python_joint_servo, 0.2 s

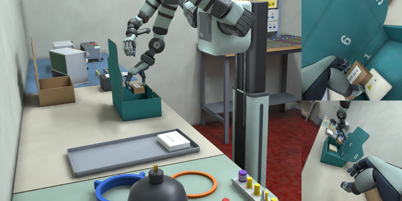R joints 161 48 -34 109 -34 -42 -79, 399 -341 202, 1 32 -95, 59 77 26, 26, tips 12 20 105, 18 59 106, 4 58 106, -11 59 102. L joints 129 -3 36 117 38 20 18, 479 53 124, 0 0 -100, -100 2 0, 43, tips 14 -11 105, 18 -67 105, 3 -67 105, -10 -67 102. Torso joints 773. Base. Camera 824 1569 537, -25 -92 -29, -96 27 -5
right.servo_j([2.803, 0.842, -0.594, 1.901, -0.599, -0.725, -1.384])
right.gripper.move(0.026)
right.move_thumb(0.012, 0.020, 0.105)
right.move_index(0.018, 0.059, 0.106)
right.move_middle(0.004, 0.058, 0.106)
right.move_ring(-0.011, 0.059, 0.102)
left.servo_j([2.253, -0.047, 0.630, 2.046, 0.661, 0.354, 0.314])
left.gripper.move(0.043)
left.move_thumb(0.014, -0.011, 0.105)
left.move_index(0.018, -0.067, 0.105)
left.move_middle(0.003, -0.067, 0.105)
left.move_ring(-0.010, -0.067, 0.102)
torso.move(0.773)
base.move(0.000, 0.000, 0.000)

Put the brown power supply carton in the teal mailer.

right.servo_j([2.799, 0.843, -0.591, 1.900, -0.598, -0.725, -1.384])
right.gripper.move(0.025)
right.move_thumb(0.013, 0.021, 0.104)
right.move_index(0.018, 0.058, 0.106)
right.move_middle(0.003, 0.058, 0.105)
right.move_ring(-0.010, 0.059, 0.102)
left.servo_j([2.177, -0.057, 0.613, 2.013, 0.661, 0.404, 0.305])
left.gripper.move(0.028)
left.move_thumb(0.014, -0.024, 0.103)
left.move_index(0.017, -0.059, 0.104)
left.move_middle(0.004, -0.063, 0.104)
left.move_ring(-0.010, -0.065, 0.102)
